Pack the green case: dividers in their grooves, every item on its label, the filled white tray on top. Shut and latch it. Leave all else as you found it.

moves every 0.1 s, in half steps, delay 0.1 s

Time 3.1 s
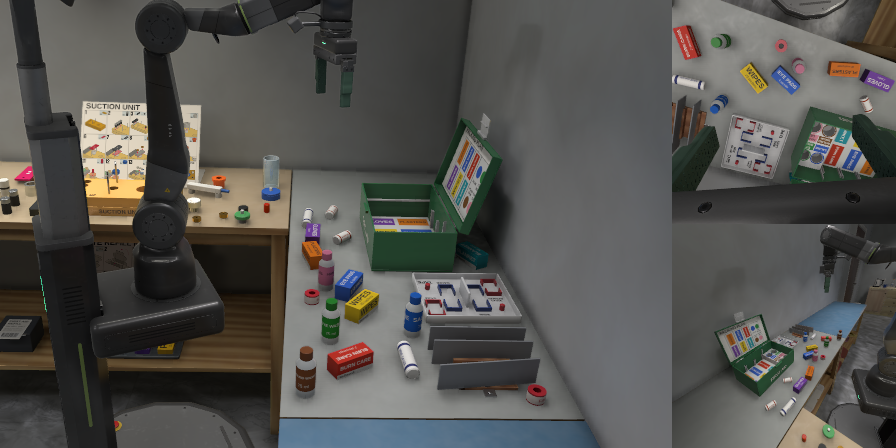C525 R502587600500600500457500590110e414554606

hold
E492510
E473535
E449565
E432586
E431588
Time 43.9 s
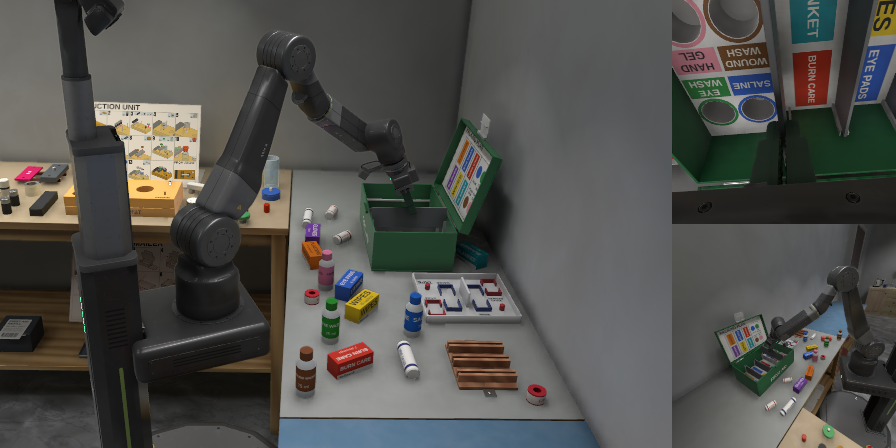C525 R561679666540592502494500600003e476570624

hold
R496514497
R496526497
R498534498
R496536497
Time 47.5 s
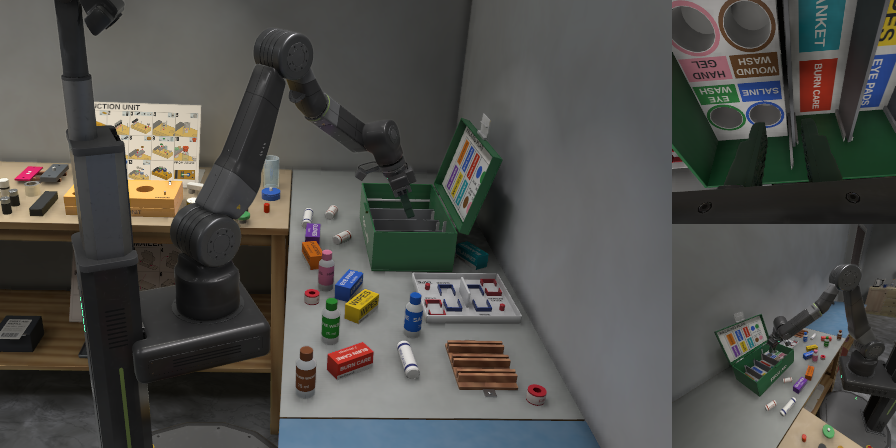C525 R557678662538592503492500600028e473567621

R425496418498488514500
R425500418498488514500
R425500418498488514500
R425500418496486514500
R423500418496486514500
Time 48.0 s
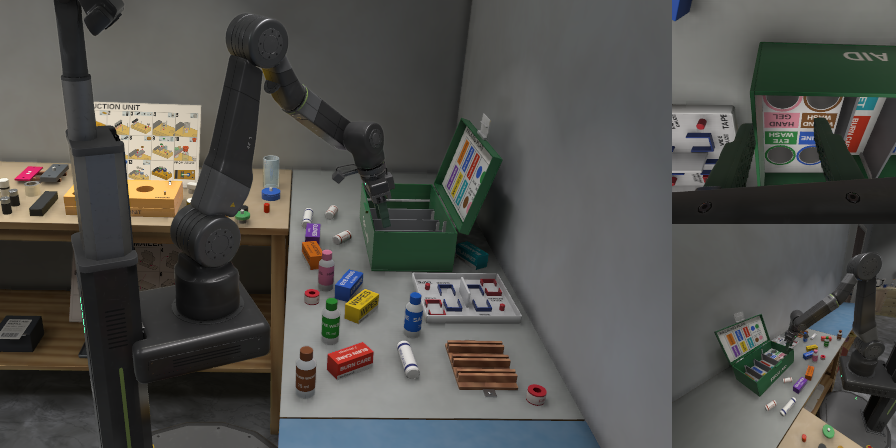C525 R537676641526596505481500598048e461559606

R423500418496488514500
R425500418496488514500
R425500418494488515500
R425500418494488515500
R425500420494488513500
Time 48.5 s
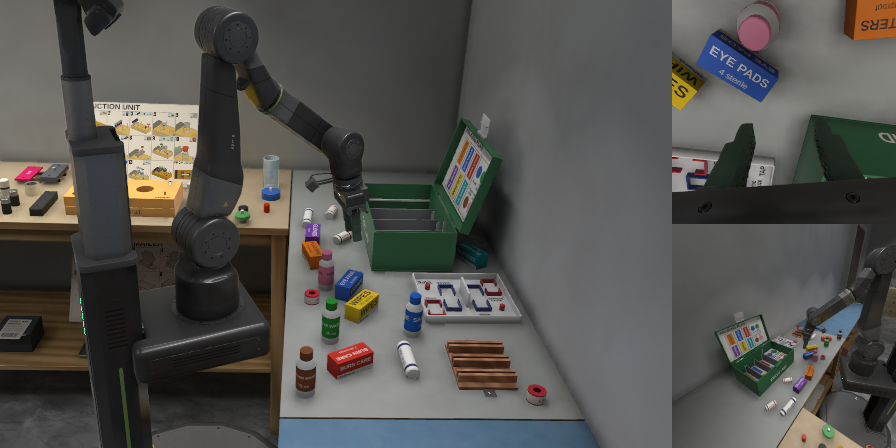C525 R517676619514599504469500595048e447555592

R427502419494488513500
R427508421494488513500
R434524428494488511500
R457556451495492507500
R481580477
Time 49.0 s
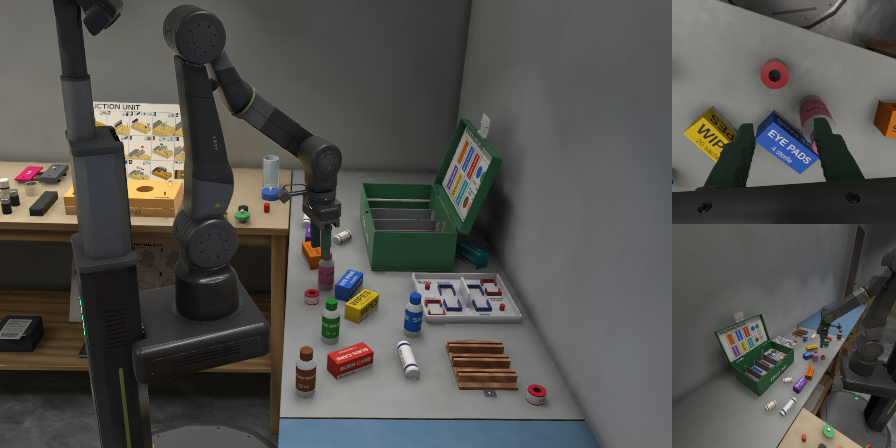C525 R498679598502600501458500591048e434554583

R497574493
R500552498
R498526500
R500506500500500500500
hold
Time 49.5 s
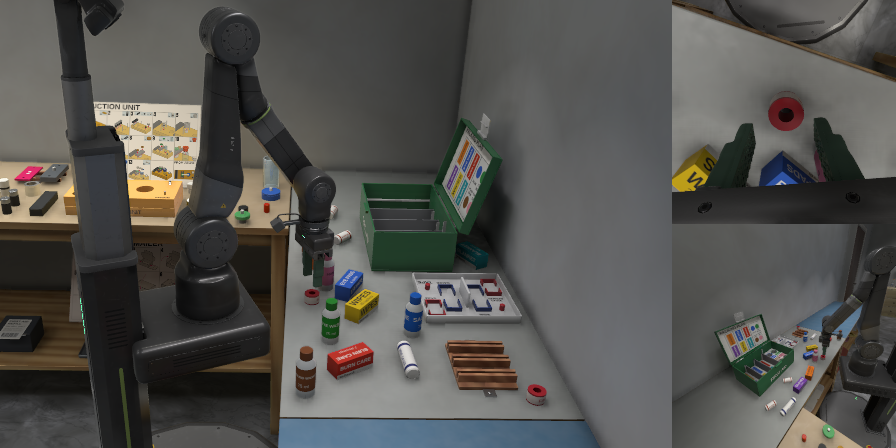C525 R495694595500600500457500590048e450555591

hold
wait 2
R500500502
R502500502
hold
R500500500
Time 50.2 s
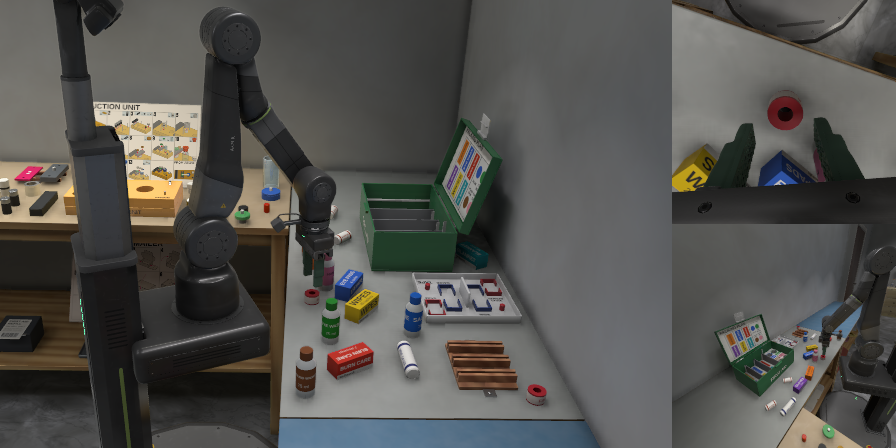C525 R495694595500600500457500590048e450555591

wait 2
R500512500
R500530500
R500540502
R498542502
R498538500
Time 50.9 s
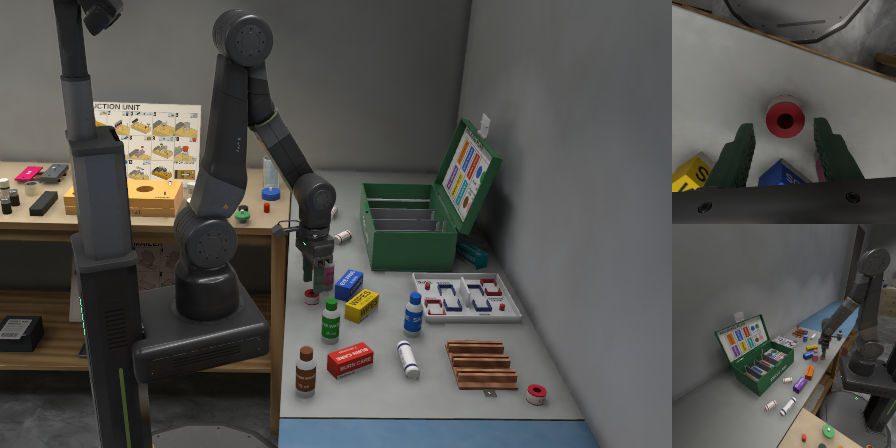C525 R495700595500600500457500590048e458557595

R500532500
R500522500
hold
hold
R498498498500500500483
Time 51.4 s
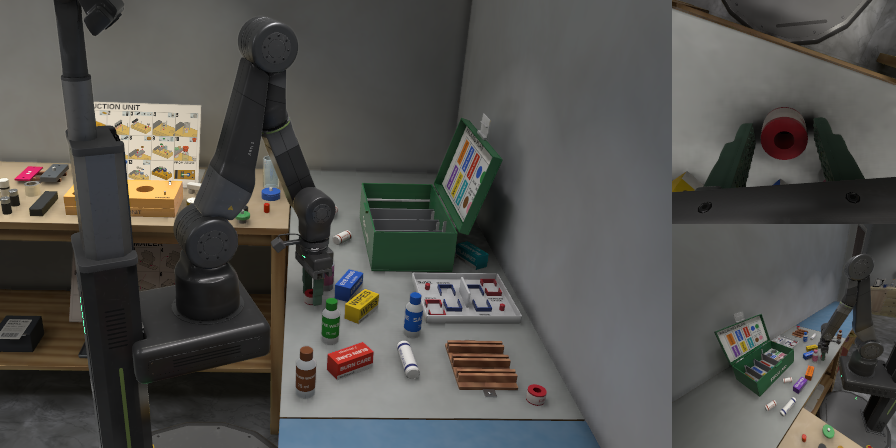C525 R495707595500600500457500590048e468560600

hold
R500500500
hold
hold
hold
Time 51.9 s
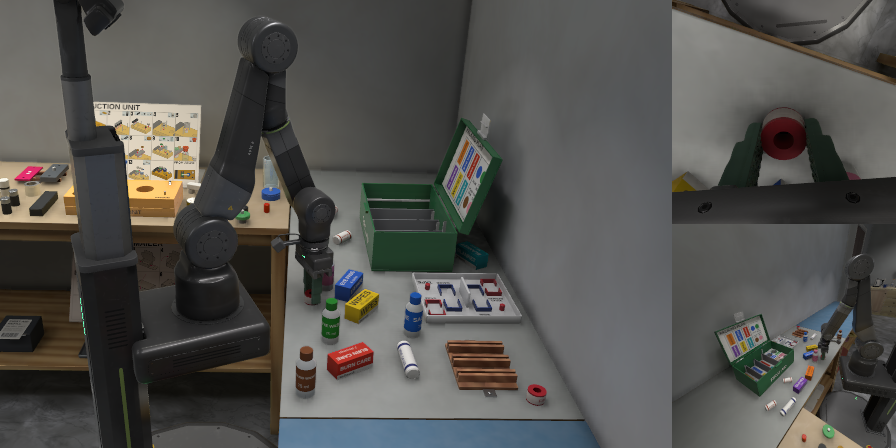C525 R495707595500600500457500590034e468560600

hold
R498500500500500500496
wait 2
R500494500
R500470500
R500442500
R500412500
R506400501
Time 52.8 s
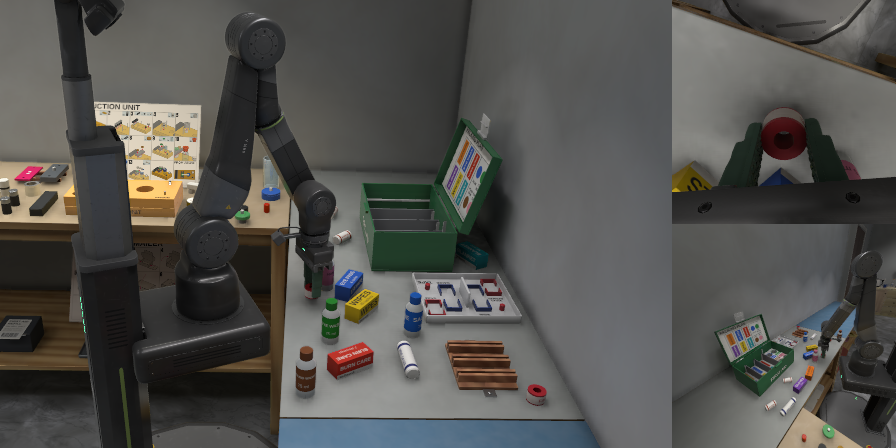C525 R495698595500600500457500590033e452555592

R537420509500502500500
R572454519500504500500
R599490527500504502500
R609512528500504500500
R611522528500506500500
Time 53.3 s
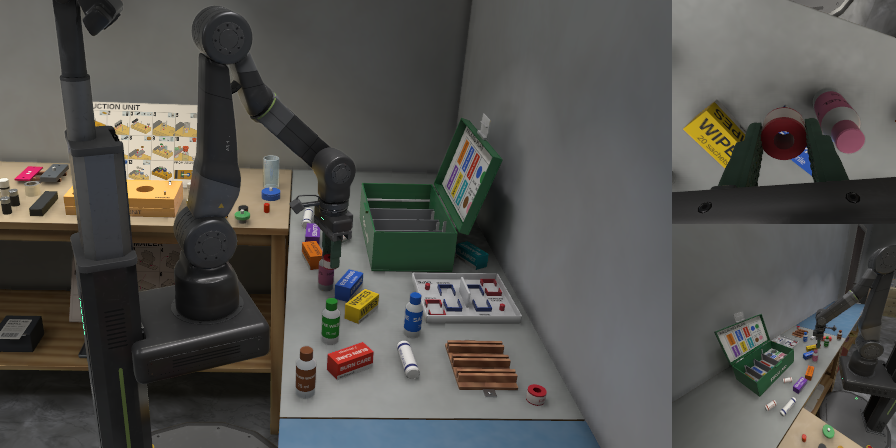C525 R508684599500600500459500591033e450555590

R609522528500506498500
R607522528500506498500
R607522526500506498500
R609522526
R609522528500504498500
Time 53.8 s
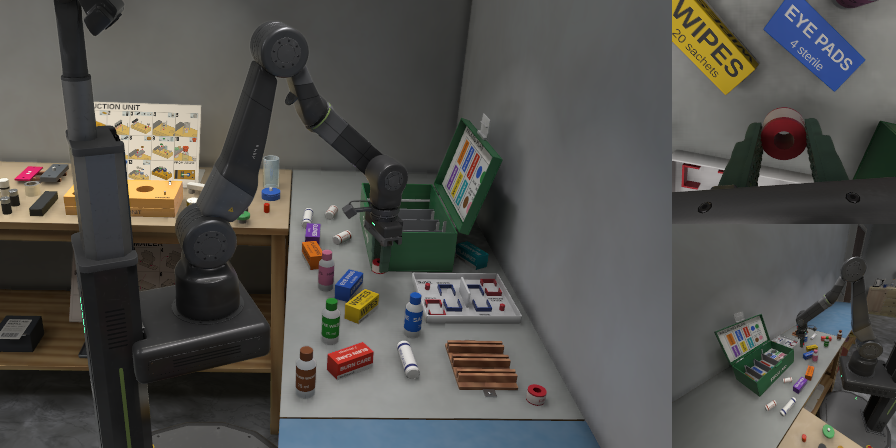C525 R538690606500600500464500593033e476563600

R605520528500506500500
R599520525500506500500
R572526519500504498500
R539528510
R514516504
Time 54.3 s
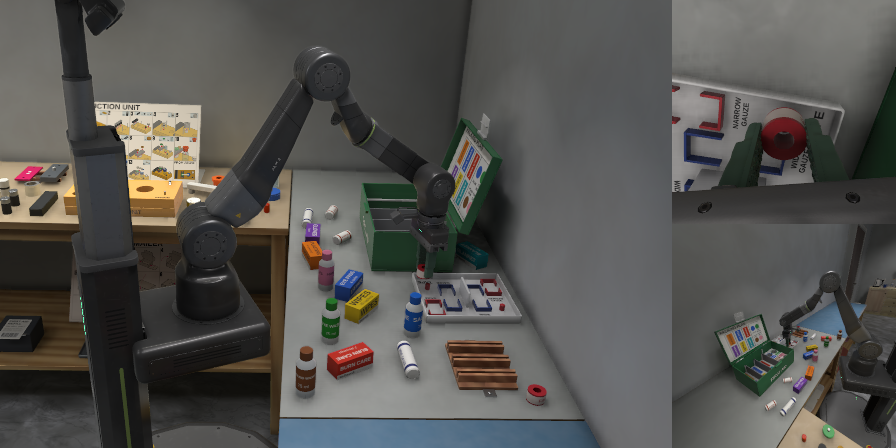C525 R565697613499600499468500595033e497575606

hold
hold
R498498500
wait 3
R496498499
hold
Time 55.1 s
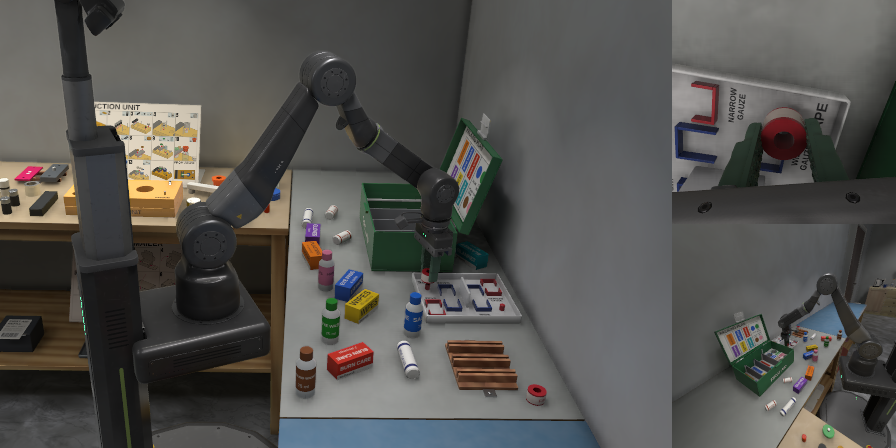C525 R567699613500600500468500595033e499577607

hold
R498498500
hold
R498504500
R500514500
R500520500
R500522500
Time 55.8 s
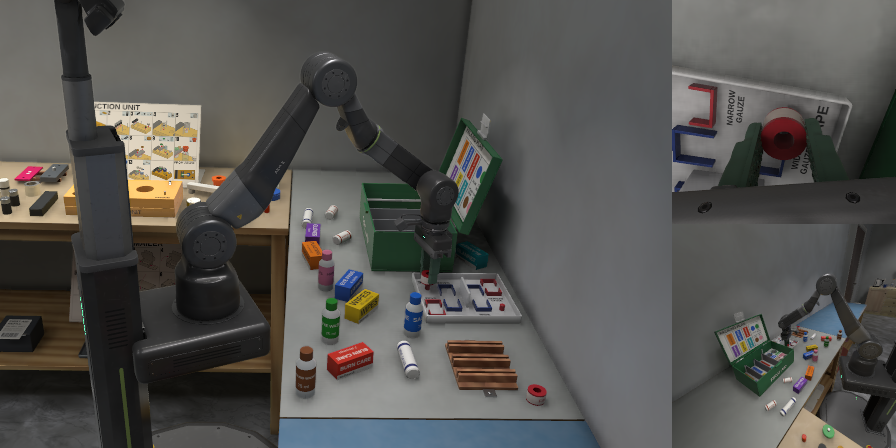C525 R567701613500600500468500595033e500578607

R498520500
R498518500
R498512500
R498506500
hold
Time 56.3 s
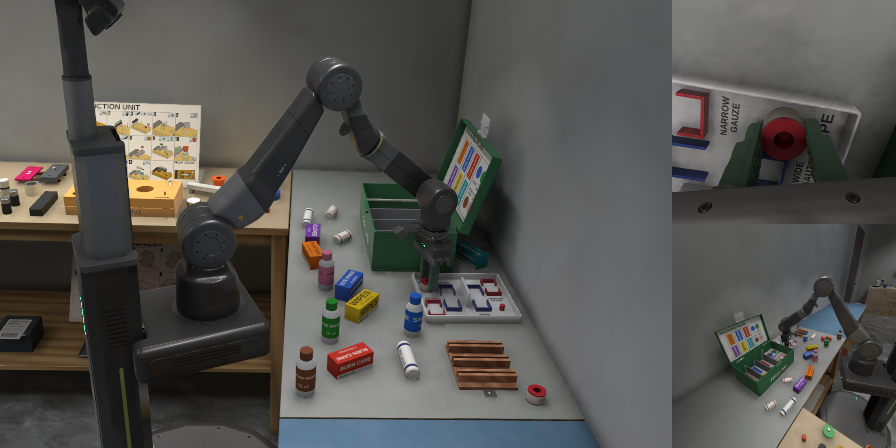C525 R567706613500600500468500595033e502580608

hold
R498498500500500500510
hold
hold
hold
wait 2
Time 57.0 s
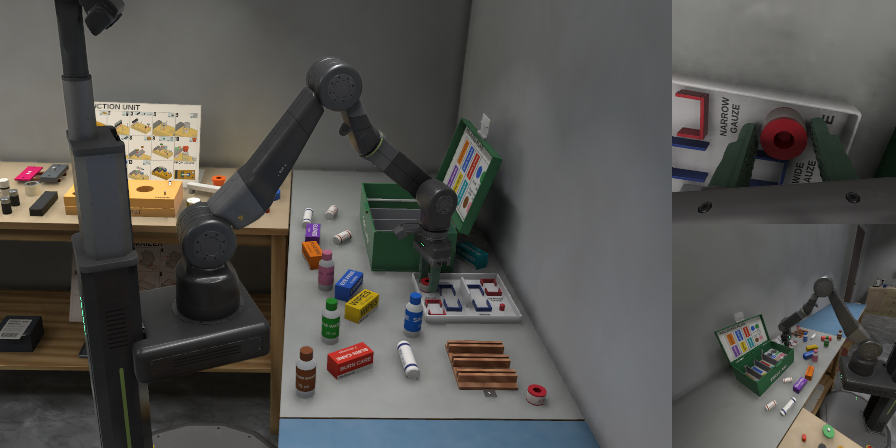C525 R567706613500600500468500595043e502580608

R498494500
R498472500
R498446500
R493420495
R484408486500500500493
R461424464500498500500
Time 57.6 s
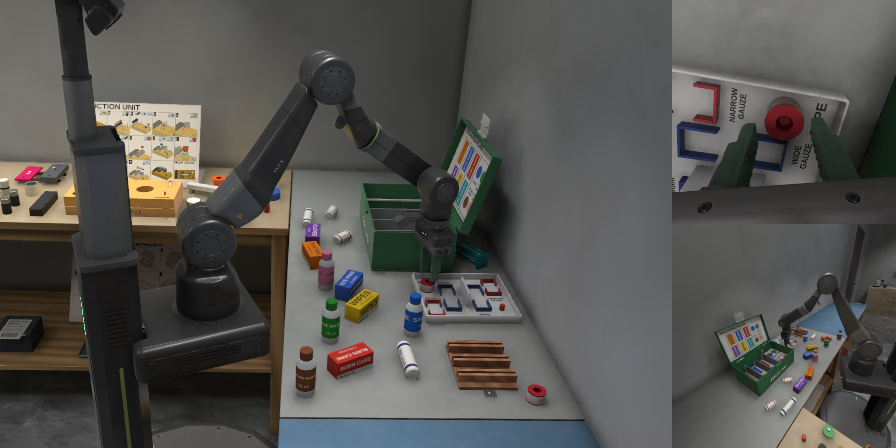C525 R566696613500600500468500595043e497576606

R438452442500496500500
R428470429500496500500
R424476426500496500500
R422480426500496502500
R422482426498496502500
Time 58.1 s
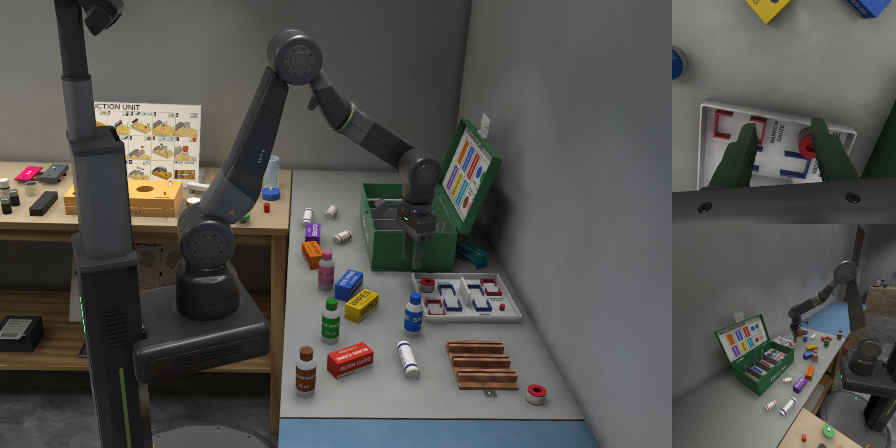C525 R549682596501600500465500594040e477562594

R422482426498496500500
R420480428500496500500
R422480428500496500500
R422480426498496502500
R422480426498494502500
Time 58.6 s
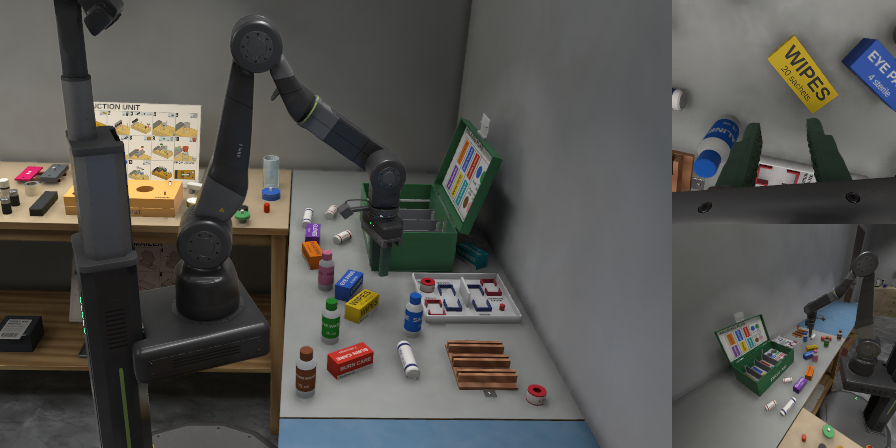C525 R530678578501600500462500592036e462557587

R424480426
R426482428500496500500
R429484433500496500500
R448498452
R472512472498498502500
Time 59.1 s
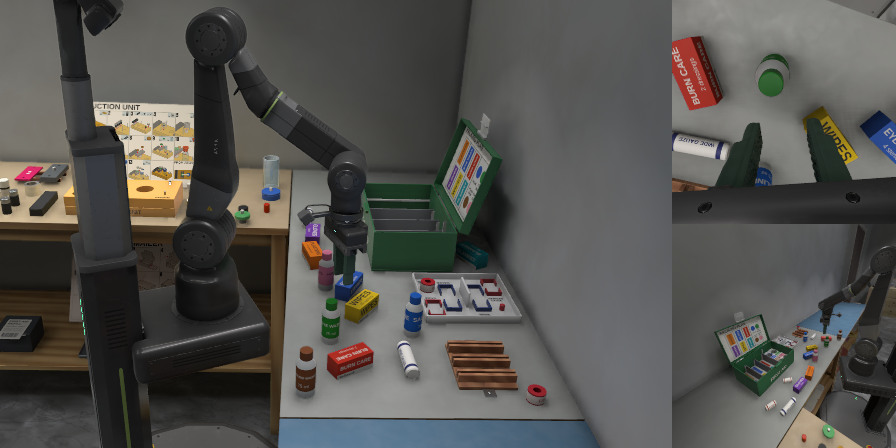C525 R509673558501600501457500591036e442554583

R490514488
hold
hold
hold
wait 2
R502500500
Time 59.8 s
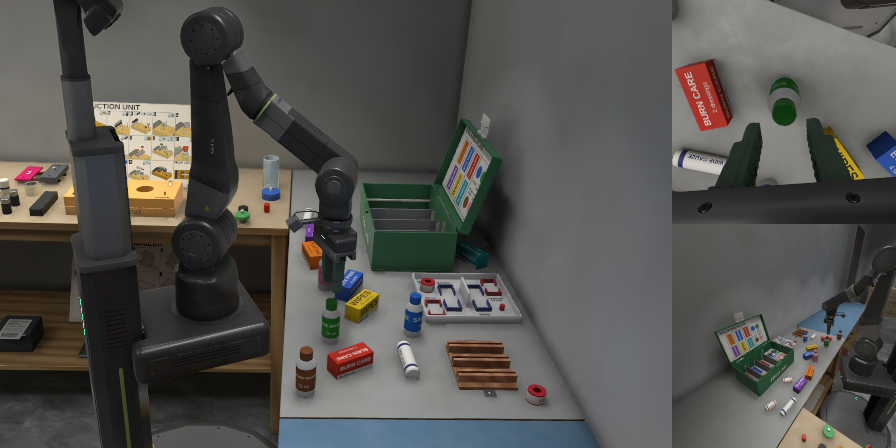C525 R506675555500600500457500590036e443554583

hold
R502500502
hold
hold
R500518500
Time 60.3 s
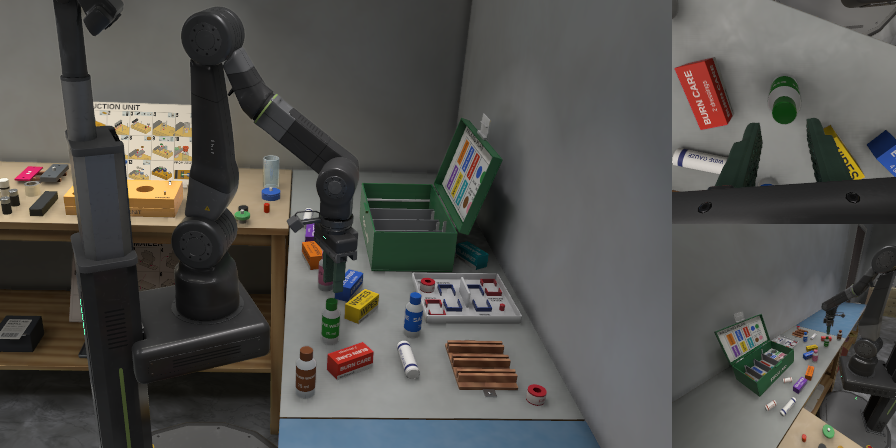C525 R507675556500600500457500590036e444554583

R500538500
R500546502
R498542502
R498536502
R500530500
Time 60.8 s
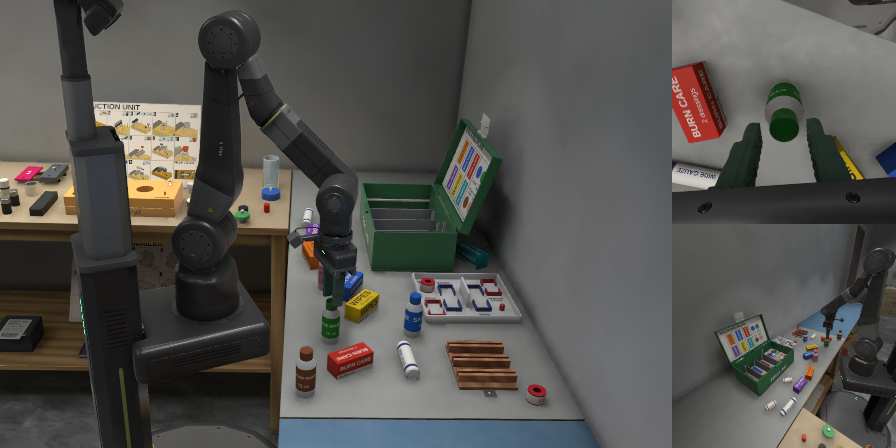C525 R507685556500600500457500590036e454555581

R500518500
hold
hold
R500498502500500500484
hold
hold
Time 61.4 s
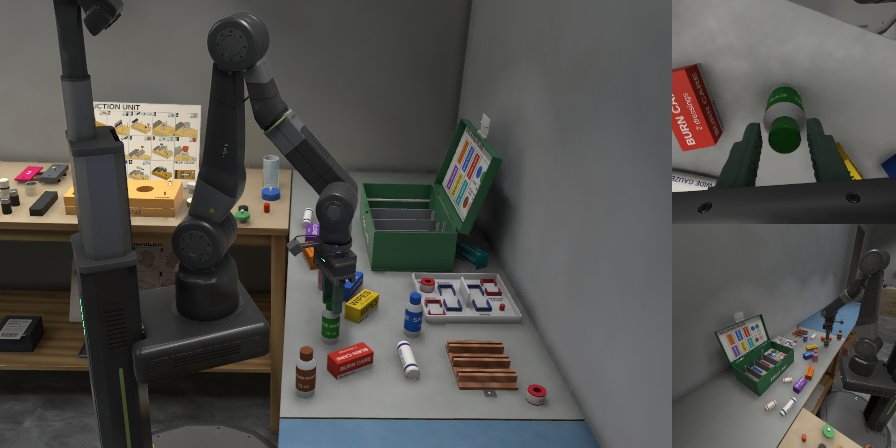C525 R507688556500600500457500590036e456556581

hold
hold
hold
hold
R498500500500500500495
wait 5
R498500502
hold
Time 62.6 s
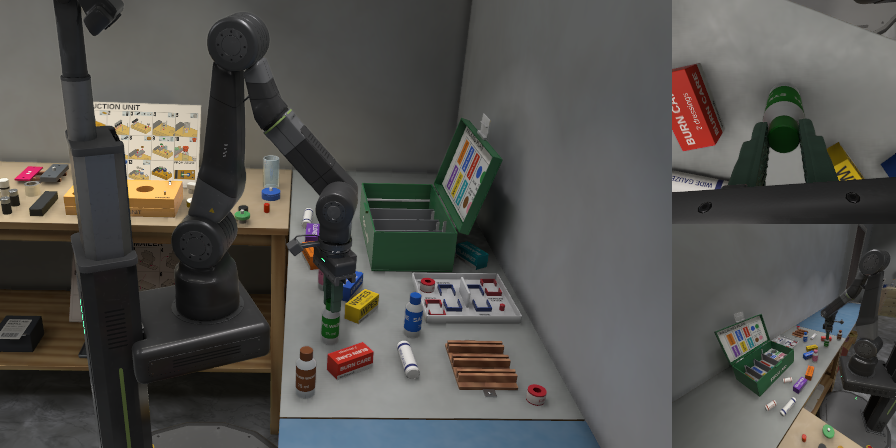C525 R507688556500600500457500590024e456556580

hold
hold
R500472500
R500442500
R498412502
R499396504
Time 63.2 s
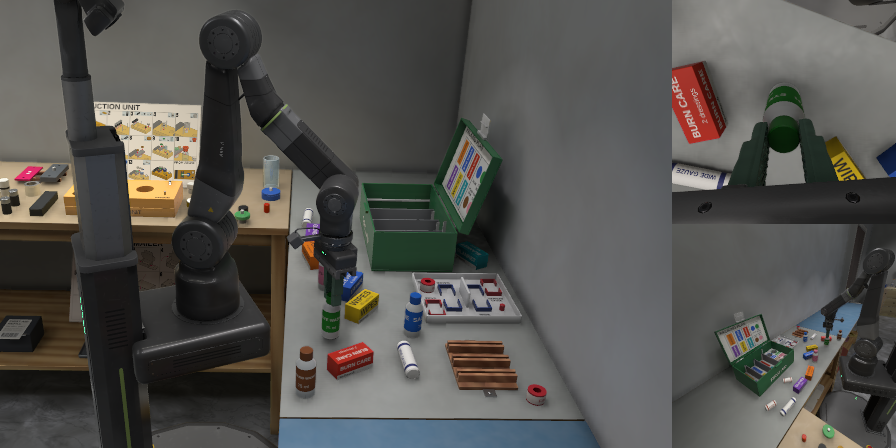C525 R507680556500600500457500590024e445554582

R504390511500498500500
R515398522500496500500
R535428548500490500500
R556460573500484500500
R566480589500480500500
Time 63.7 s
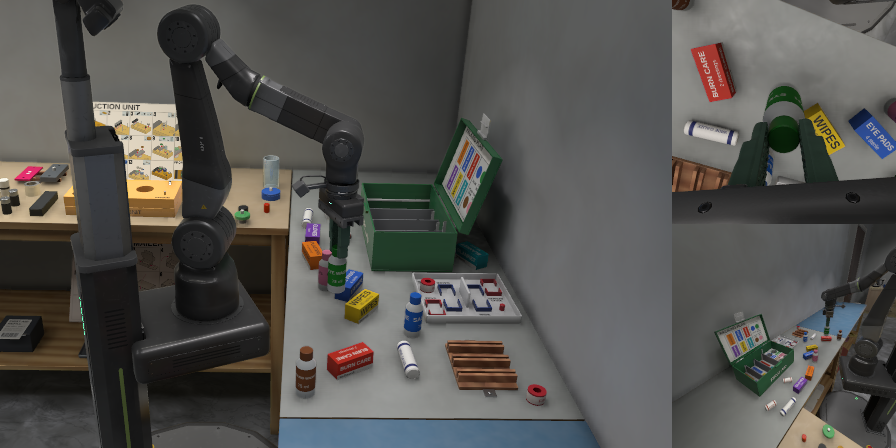C525 R510656561500600499454501589024e432554584

R569484593502480500500
R567486593502482500500
R568486591502482500500
R568488591500480498500
R570488591500480498500
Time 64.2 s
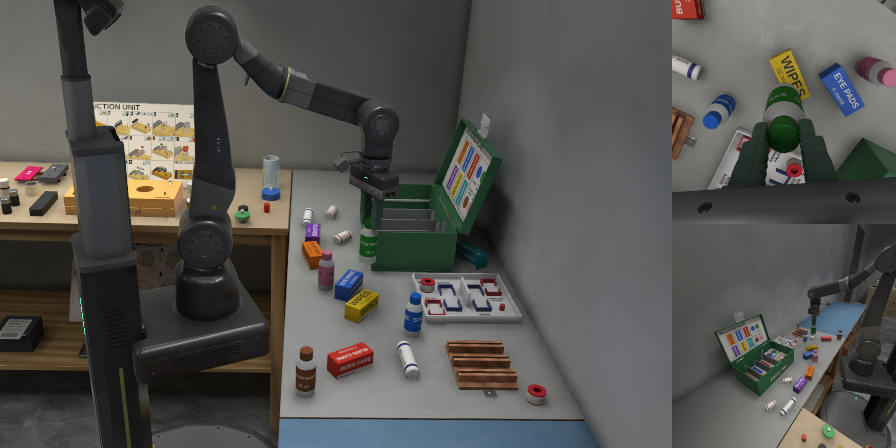C525 R528651585500600499439500579024e444554585

R567486593502480500500
R568486591502480500500
R568486591500482500500
R566486590500482498500
R566486590502480498500
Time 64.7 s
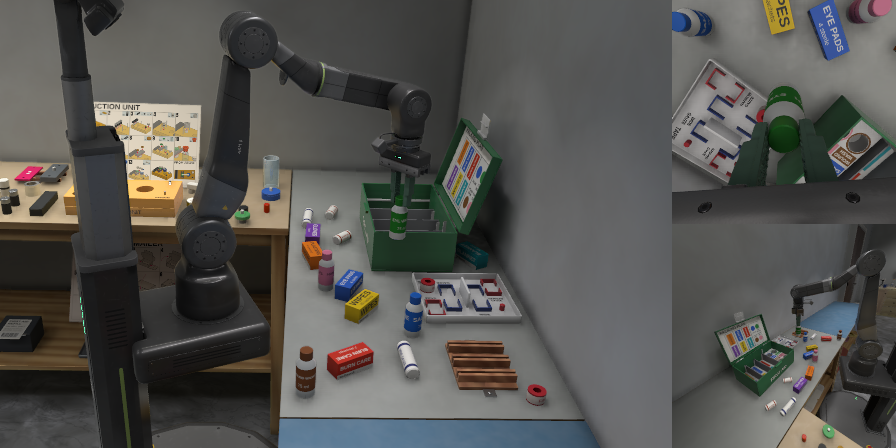C525 R546647609500600499426500567024e461557594

R566484589502480500500
R566484589500482500500
R564486588500482498500
R564494588500482498500
R559510581502482500500
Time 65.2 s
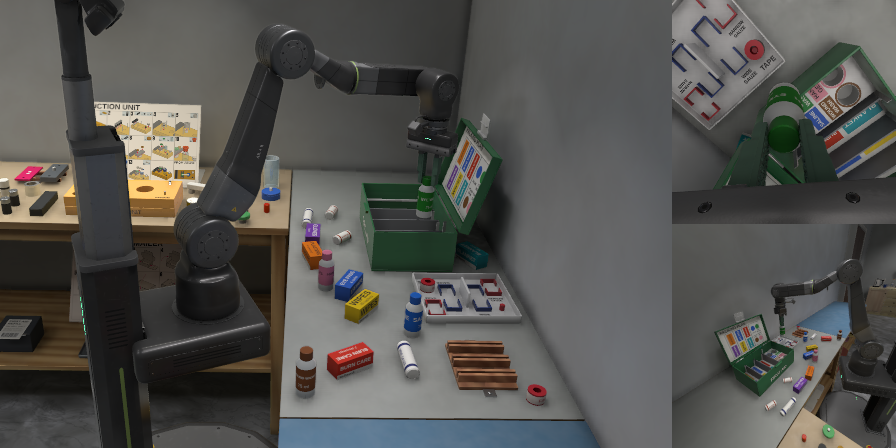C525 R566643636500600499414500551024e481567609

R539550554502488500500
R517588523
R502606502500498498500
R498604498
R498584498
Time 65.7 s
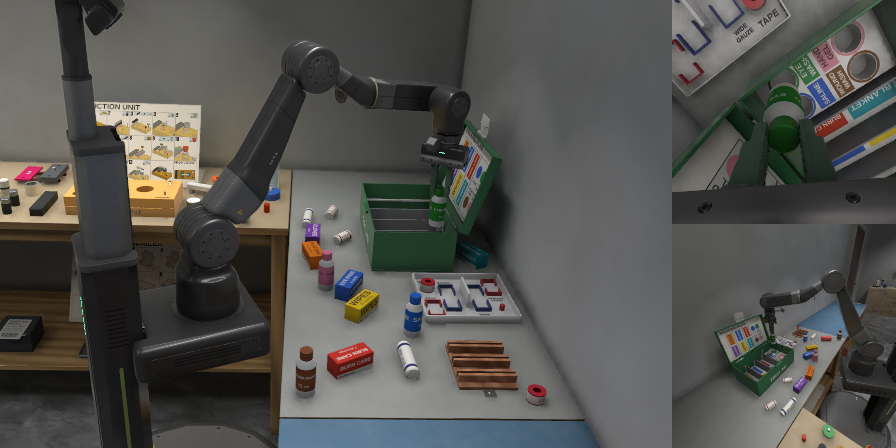C525 R573660645500600500411500545024e490574616

R498558498
R496528497
hold
R498498500
hold
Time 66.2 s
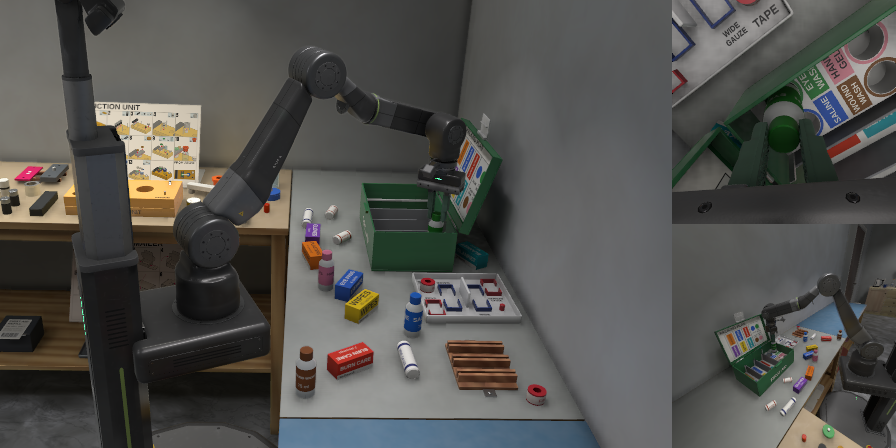C525 R573673645500600500410500544024e493577618

hold
R500508500
R500518502
R500522502
R500522502
R498528500
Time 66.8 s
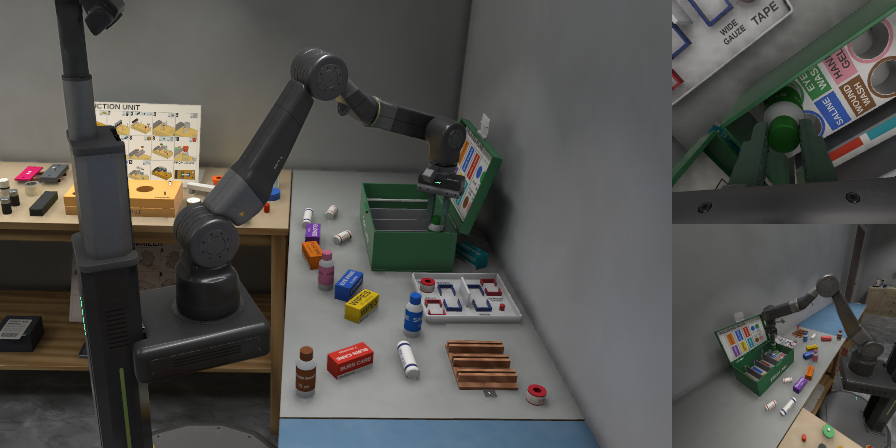C525 R574677646500600500410500545024e495578619

R498534498
R498534498
R498528500
R498516500
hold
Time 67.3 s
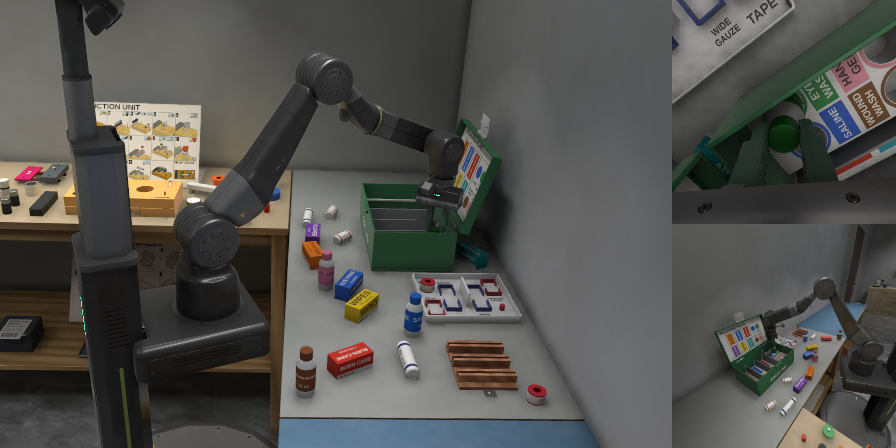C525 R574685646500600500410500545024e497581620

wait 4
R498496498
hold
hold
hold
R498498500500500500510
R498498500500500500509
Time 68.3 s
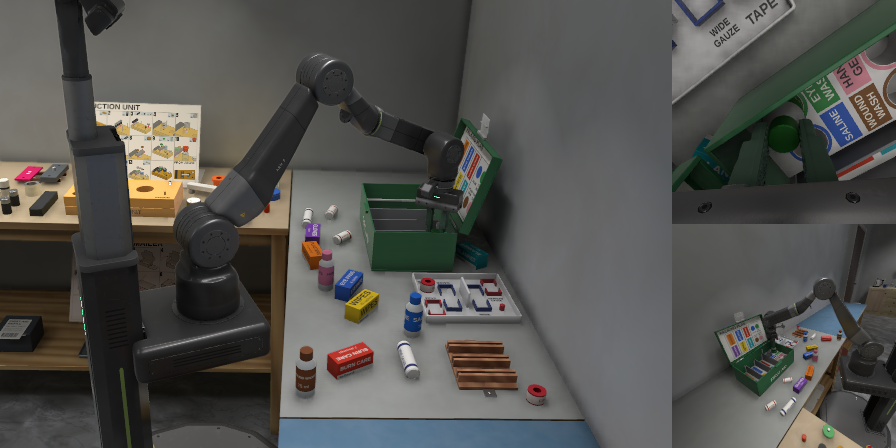C525 R573686646500600500410500545024e497581620

hold
hold
R498486498
R498460498
R497432495
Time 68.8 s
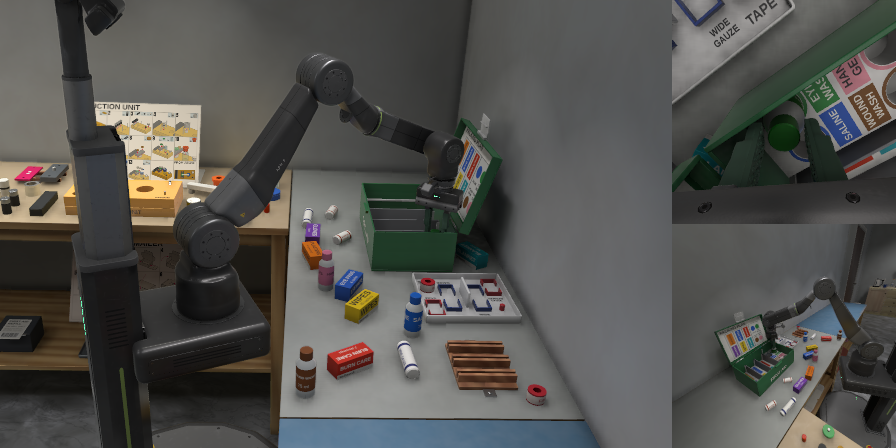C525 R573684646500600500410500544033e496580619

R491412491
R476424472500502500519
R454460445500504500500
R439496422500504500500
R434512415500504500500
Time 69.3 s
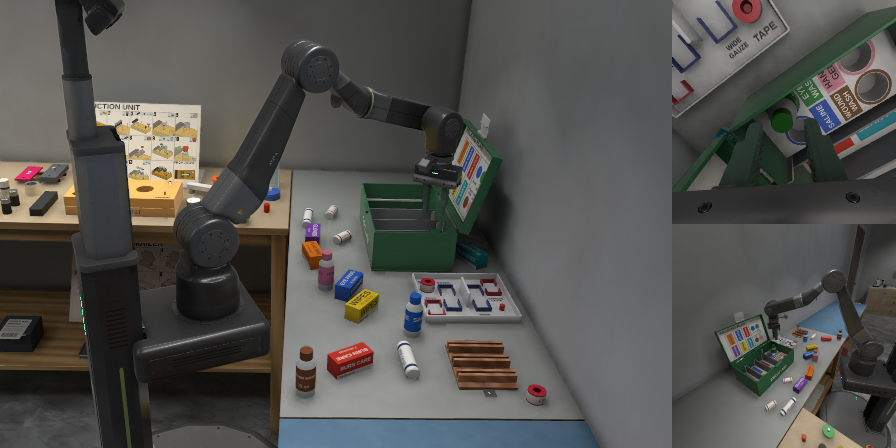C525 R568668640500600500411500546033e488572613

R433518417500506500500
R433520417
R433518417500504500500
R433518417500504502500
R433518417500506502500
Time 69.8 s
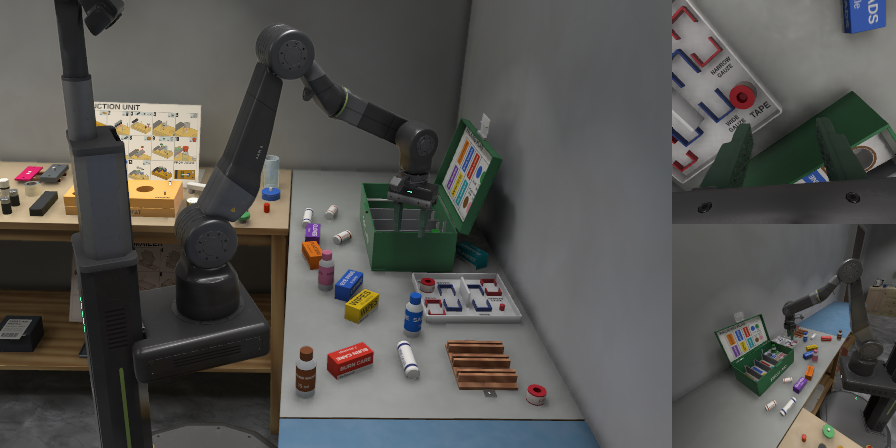C525 R551673617501600500413500549052e475563601

R433520417498506500500
R433518417498504500500
R433518419500504500500
R437526422500504500500
R442538429498504500500
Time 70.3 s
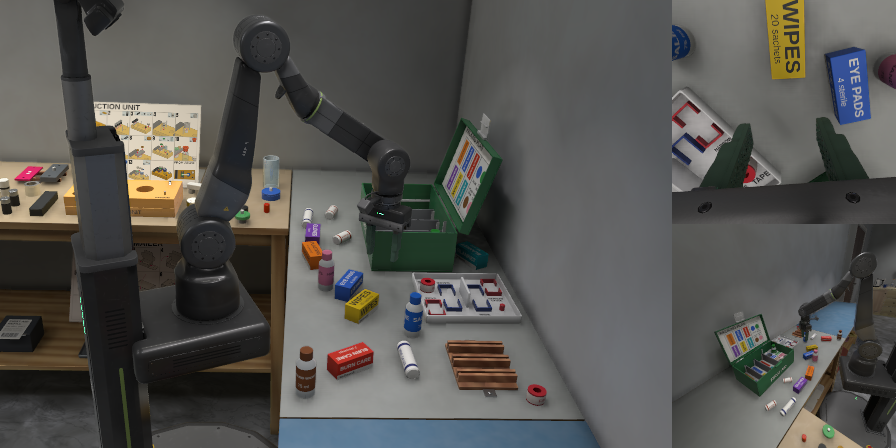C525 R533678595500600500415500553052e464558592

R459546449
R479548475500502502500
R493536493
R498518500
hold
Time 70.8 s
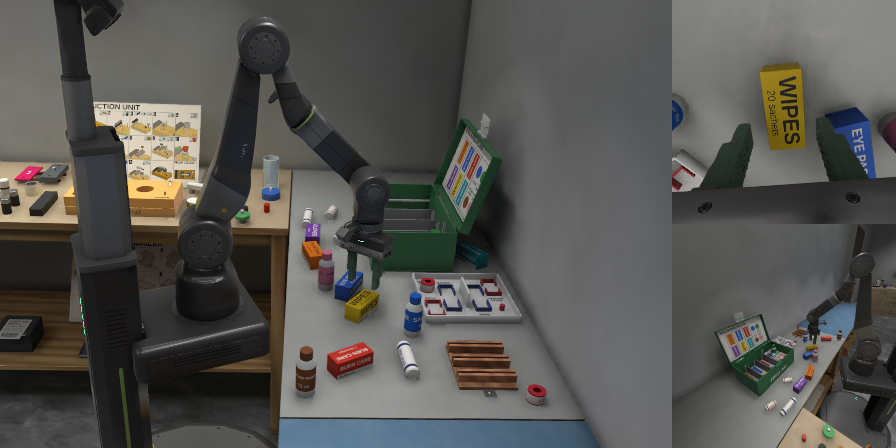C525 R525689584500600500417499555052e467559590

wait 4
R500500502
hold
hold
hold
R498514500
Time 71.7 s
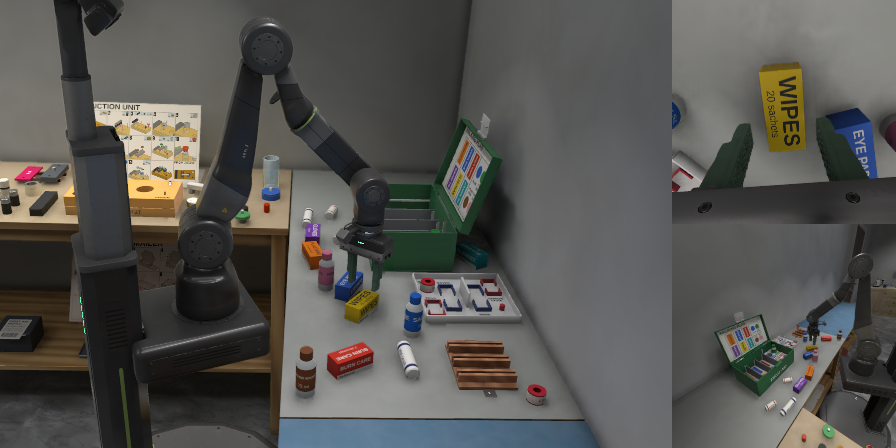C525 R525690584500600500417500555052e468559590

R500530500
R500538502
R500536502
R498532500
R498526500
